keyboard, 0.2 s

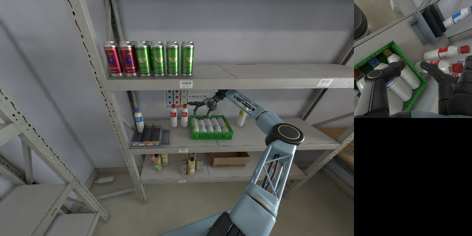R 173 537 833, -67 74 -9, -61 -48 63, 37, tips 0 -31 176, 30 124 157, 0 29 178, -30 122 159. Base. Head -15 34. Camera 1651, 0 56 83, 100 0 0

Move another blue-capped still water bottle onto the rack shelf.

> d10 f8 s9 i3 q6 l4
